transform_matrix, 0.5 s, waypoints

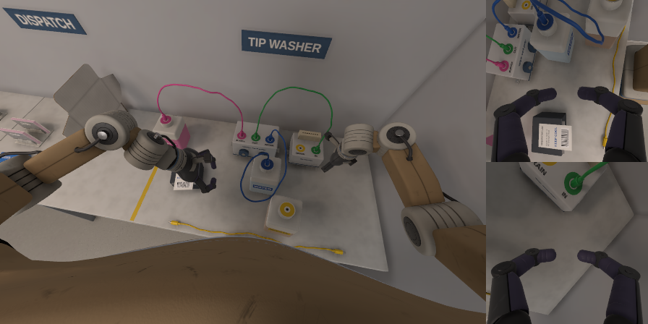R 458 -304 972, 26 -19 -95, 55 -78 31, 28, tips 0 -23 130, 0 22 131. L 333 120 1047, 22 -49 -84, -97 -15 -16, 28, tips 0 22 130, 0 -22 131. Base. Head 6 60. Camera 82 7 1582, 49 5 -87, 10 -100 0
right matrix: 0.793 0.549 0.264 0.458 0.601 -0.776 -0.193 -0.304 0.099 0.311 -0.945 0.972; gripper: 0.028; thumb: 0.000 -0.023 0.130; index: 0.000 0.022 0.131
left matrix: 0.050 -0.975 0.217 0.333 -0.857 -0.154 -0.492 0.120 0.513 -0.162 -0.843 1.047; gripper: 0.028; thumb: 0.000 0.022 0.130; index: 0.000 -0.022 0.131
base: 0.000 0.000 0.000
head: 0.099 1.049

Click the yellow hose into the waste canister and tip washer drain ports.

right matrix: 0.475 0.876 0.086 0.327 0.832 -0.415 -0.369 -0.324 -0.287 0.247 -0.925 0.887; thumb: 0.000 -0.022 0.130
left matrix: -0.007 -0.983 0.181 0.284 -1.000 0.003 -0.021 0.199 0.020 -0.181 -0.983 0.905; gripper: 0.027
head: 0.099 1.047
